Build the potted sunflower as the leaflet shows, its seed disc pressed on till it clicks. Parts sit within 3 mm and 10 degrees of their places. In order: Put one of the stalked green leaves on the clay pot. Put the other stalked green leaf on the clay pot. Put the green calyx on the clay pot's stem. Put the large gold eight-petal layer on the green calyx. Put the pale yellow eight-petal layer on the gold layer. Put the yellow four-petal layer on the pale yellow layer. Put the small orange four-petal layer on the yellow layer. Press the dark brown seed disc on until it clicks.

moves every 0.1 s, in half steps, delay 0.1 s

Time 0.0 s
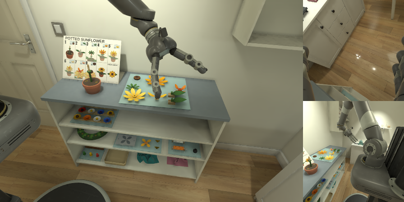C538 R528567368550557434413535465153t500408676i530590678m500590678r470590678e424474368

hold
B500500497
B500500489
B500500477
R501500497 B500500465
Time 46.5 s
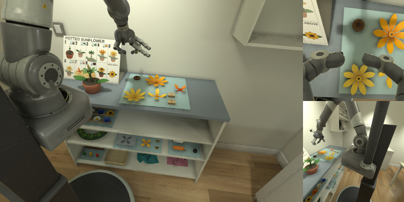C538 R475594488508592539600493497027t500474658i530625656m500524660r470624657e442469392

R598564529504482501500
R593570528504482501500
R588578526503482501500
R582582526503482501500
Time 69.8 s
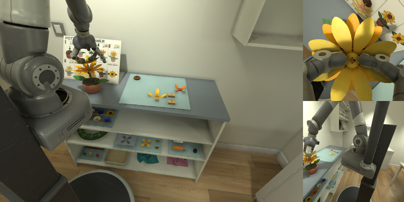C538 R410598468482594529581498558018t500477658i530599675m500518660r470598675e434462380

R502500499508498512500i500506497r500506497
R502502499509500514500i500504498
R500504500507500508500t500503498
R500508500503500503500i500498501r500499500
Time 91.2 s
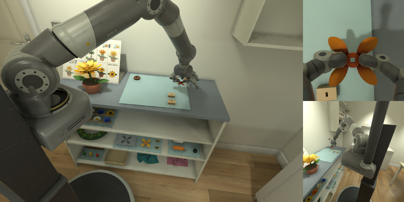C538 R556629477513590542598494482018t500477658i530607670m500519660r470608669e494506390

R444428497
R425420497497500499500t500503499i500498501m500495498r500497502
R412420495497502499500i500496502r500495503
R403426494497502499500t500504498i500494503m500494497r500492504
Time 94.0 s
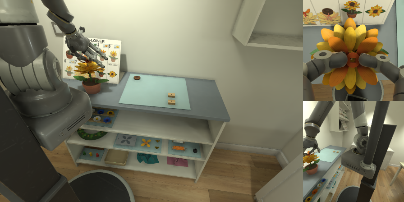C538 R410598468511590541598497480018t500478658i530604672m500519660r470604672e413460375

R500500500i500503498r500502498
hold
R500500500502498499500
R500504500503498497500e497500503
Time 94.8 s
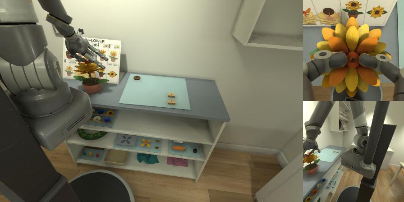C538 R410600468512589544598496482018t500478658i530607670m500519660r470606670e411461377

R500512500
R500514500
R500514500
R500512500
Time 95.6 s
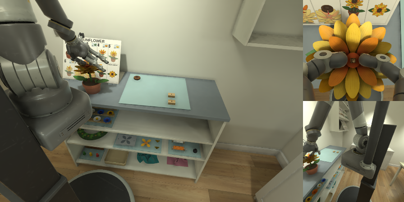C538 R410604468512589544598496482018t500478658i530607670m500519660r470606670e406463380

hold
hold
Ri500501500
Rt500501499i500501500m500498499r500500499
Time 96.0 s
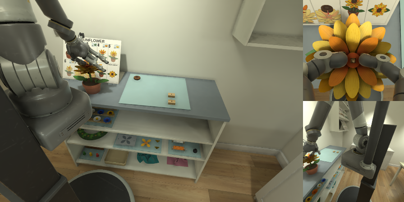C538 R410604468512589544598496482018t500478658i530608670m500519660r470606671e406462380

R500498500t500501500m500499500r500501499
Rt500498500i500499500m500502500
R500498500t500497500m500503500r500501500
R500492500t500495500i500501499m500505500r500501500
R500480500i500510493r500508494
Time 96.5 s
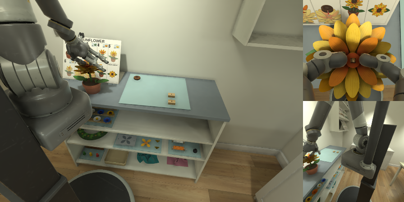C538 R410604468512589544598496482021t500476658i530606671m500521660r470608670e407462379

R512470505t500494500i500513491m500507500r500512491
R530464513t500488502i500513490m500514503r500512490
R553466527t500487504i500509493m500513504r500510492e531494492
R573478537498498501500t500490504i500506495e528500508
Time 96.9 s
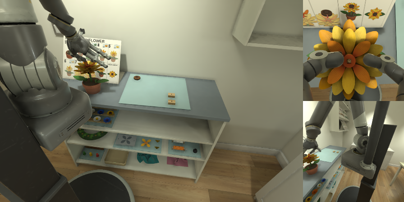C538 R417596471512589544598496482045t500466660i530621660m500534663r470621660e414460376

R584490544498496501500i500504497r500504497e533506523
R592498544499496503500e538510532
R595506539499496503500i500501499e539512536
R597520534498496501500e544518545
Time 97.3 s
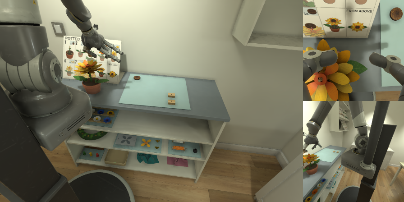C538 R436595480510590543599497484053t500461663i530625657m500537664r470625657e421462382

R600538529498496501500e551524553
R595552528500494500500i500503498e560532556
R592558529500494500500e573538556
R588560532500496500500i500502498e581546554
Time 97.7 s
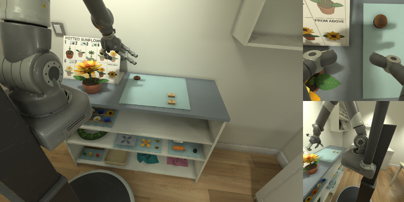C538 R455604486508591542599497488053t500461663i530623658m500537664r470625657e435469395

R584564538500496500500e582554551
R577568544500496500500e578562552
R570568549502496499500e569566551
R557566551502496499500e554566550
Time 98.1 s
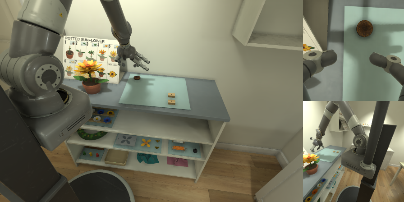C538 R474619495506591541599497490053t500461662i530625657m500537664r470625657e452483407

R539560550502496499500
R520550548501496497500
R507540542
R498528532
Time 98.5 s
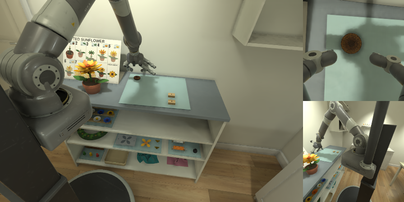C538 R481631506505591541600497493053t500461662i530625657m500537664r470625657e457495416

R495520523
hold
R497502503
hold
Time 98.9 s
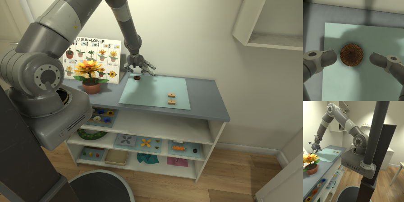C538 R481635510506591542600497493053t500461662i530625657m500537664r470625657e457498419

hold
R500508500500498500500
R500518500
R502528499
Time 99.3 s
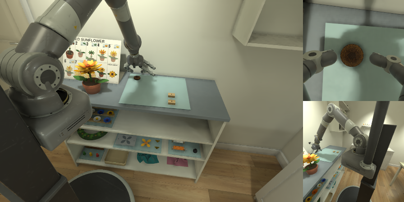C538 R481636510506591542600497494053t500461662i530625657m500537664r470625657e457500420

R502532499
R500530500
R500526500
R500522500
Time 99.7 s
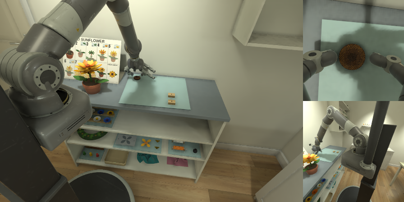C538 R481643510505591542600497494053t500461662i530625657m500537664r470625657e459504422

R502516499
R500510500
R499506498
hold
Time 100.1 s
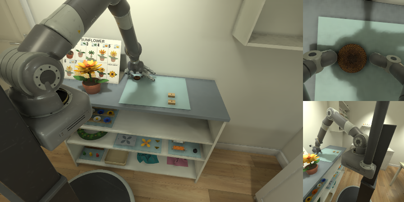C538 R481646510506591542600497494053t500461662i530625657m500537664r470625657e460506423

R500500500
Rt500502497m500496496
Rt500505496m500495496
hold
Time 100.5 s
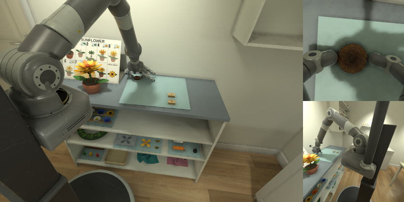C538 R481646510506591542600497494048t500463660i530625657m500534661r470625657e460506423

Rm500497499
Rt500502499m500494500
hold
Rt500497502m500499499
Rt500502500i500497502m500495497r500497502
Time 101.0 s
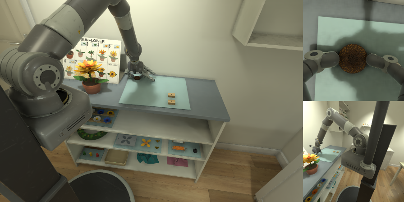C538 R481646510506591542600497494043t500464658i530625657m500530661r470625657e460506423

Rt500506499i500493506m500490495r500493506
Rt500509497i500493506m500487494r500493506
Ri500492506m500487495r500492506
R500500500t500509496i500492506r500492506
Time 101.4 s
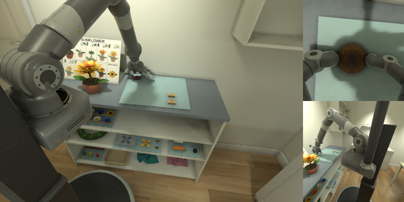C538 R481646510506591542600497494043t500464659i530618662m500530660r470619662e460506423

R500498500i500492506r500492506
R500492500i500492505r500492505
R500486500i500492505r500492505
R500478500i500492505r500492505
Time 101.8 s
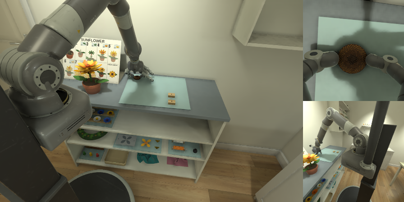C538 R481645510506591542600496494043t500464659i530608669m500530660r470611667e459505422

R500468500i500492505r500492505
R500462500i500492504r500492505
R500464500i500495502r500492504
R500470500i500497501r500493503
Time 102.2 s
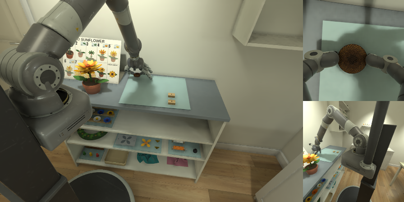C538 R481638510506591542600496494043t500464659i530599675m500530660r470602673e458500420

R500478500i500497501r500495502
R500486500r500496502
hold
hold
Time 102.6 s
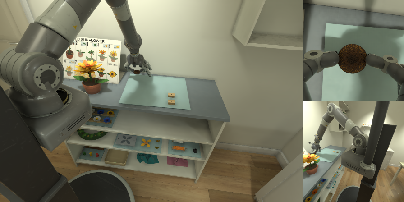C538 R481633510506591542600497494043t500464659i530596676m500530660r470595676e457497418

hold
hold
R497488499
R497472497
R494452496
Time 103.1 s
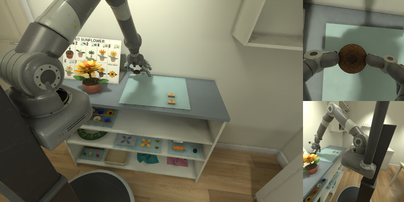C538 R481632510506591542600497494043t500464659i530595676m500530660r470594677e456495417

R489436493500502500500
R482422489498504501500
R477408488498504501500
R471400482500504500500
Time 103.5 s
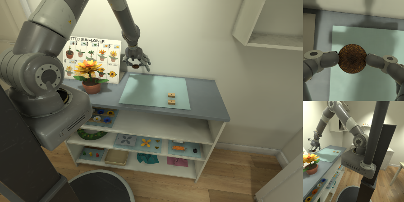C538 R478617508506591542600497492043t500464659i530595676m500530660r470594677e448484410

R465396478500504500500
R456398474
R448404471498504501500e454446437
R440412465498504501500e453450433
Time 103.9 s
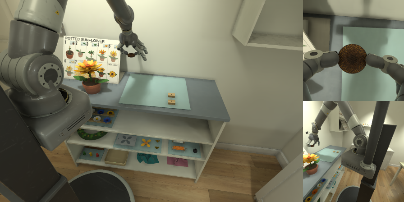C538 R469594503507590542599497489043t500464659i530595676m500530660r470594677e437471397

R434418458498504501500
R424430453499504503500
R416444449498504501500
R409462448498504501500
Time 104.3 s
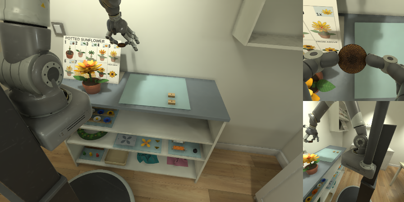C538 R454577493508590542599498486043t500464659i530595676m500530660r470594677e427462381

R406478444498504501500
R406500442498504501500
R406518442498504501500
R409538446498504501500
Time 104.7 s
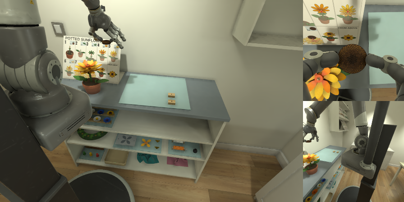C538 R433574481509590542598498483043t500464659i530595676m500530660r470594677e420458368

R419552451498504501500
R433560461
R448562469498502501500
R460556475
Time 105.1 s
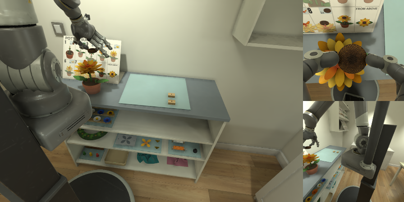C538 R417586471510591541598498480043t500464659i530595676m500530660r470594677e416458370

R471548482500502500500
R481536487
R489524491
R494512496
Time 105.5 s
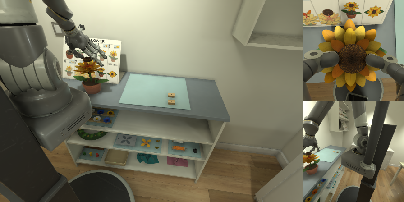C538 R411596467511591540598497479043t500464659i530595676m500530660r470594677e413460374

hold
R500500500
hold
Rt500511494m500484494r500502499
